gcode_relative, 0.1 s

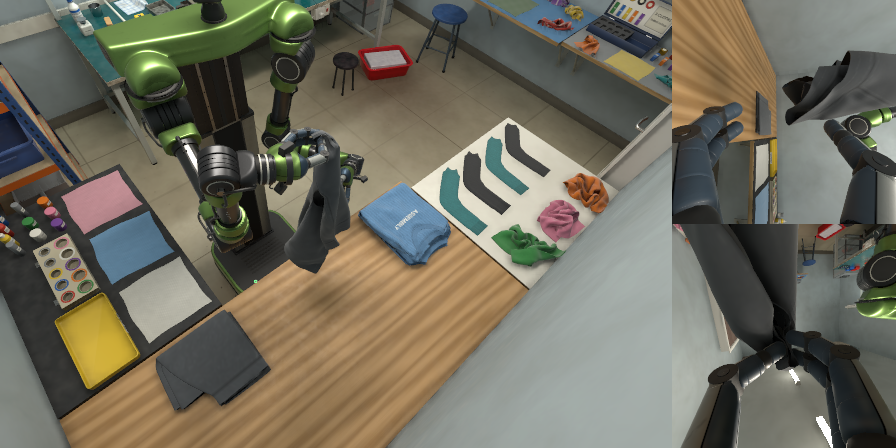R 534 -43 1577, -25 95 -21, -97 -26 0, 0, tips 0 -6 142, 12 11 146, -12 10 146. L 417 171 1045, 59 -80 -11, -10 -21 97, 90, tips 0 54 146, 12 -53 146, -12 -53 146. Base. Camera 982 -423 2160, -37 39 -84, 65 76 7

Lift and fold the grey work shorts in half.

T1 G91 G1 X0.2 Y-1.1 Z1.8
T2 G91 G1 X0.2 Y-3.7 Z0.9 A-2.2 B1.7 C-1.7 S91.3
